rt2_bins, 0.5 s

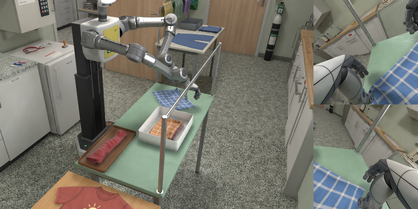R 784 -17 894, 0 0 -100, 77 64 0, 52, tips 13 17 134, 25 85 135, 7 85 135, -12 85 131. L 623 162 893, 0 0 -100, -82 -57 0, 52, tips 13 -17 134, 25 -85 135, 7 -85 135, -12 -85 131. Base. Camera 1198 -1701 1847, -32 80 -51, 92 39 4

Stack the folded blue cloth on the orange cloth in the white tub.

0 86 102 134 132 128 78 128 128 128 128 128 128 128 128 128 128 128 128 128 144 123 134 126 124 64 128 128 128 128 128 128 128 128 128 128 128 128 128 128 128 128
